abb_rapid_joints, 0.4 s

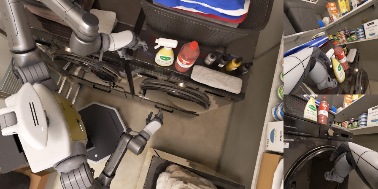R joints -12 22 -27 131 -1 -31 47, 502 -130 958, 48 58 -66, 84 -7 54, 27, tips 14 21 134, 16 81 135, 7 47 80, -11 44 72. L joints 150 71 -113 126 -100 52 -83, 504 86 1366, 33 -26 -91, -94 -1 -34, 33, tips 13 -17 134, 17 -85 135, 6 -47 80, -11 -43 71. Torso joints 800. Camera 374 -203 2136, 9 17 -98, 89 -46 0
T_ROB_R: MoveAbsJ [-12.1,22.1,-27.4,130.6,-1.2,-31.5,47.3], vmax, fine, tool0;
T_ROB_R: g_MoveTo 26.9;
T_ROB_R: Set_thumb [13.7,20.9,134.5];
T_ROB_R: Set_index [16.5,80.8,135.5];
T_ROB_R: Set_middle [7.1,47.2,80.2];
T_ROB_R: Set_ring [-10.7,43.8,71.5];
T_ROB_L: MoveAbsJ [149.6,71.4,-112.5,126.5,-100.2,52.2,-82.7], vmax, fine, tool0;
T_ROB_L: g_MoveTo 32.8;
T_ROB_L: Set_thumb [13.0,-16.7,133.8];
T_ROB_L: Set_index [16.7,-84.6,134.9];
T_ROB_L: Set_middle [6.4,-46.8,80.1];
T_ROB_L: Set_ring [-11.1,-43.1,71.3];
Set_torso [800.1];

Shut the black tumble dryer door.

Stop;
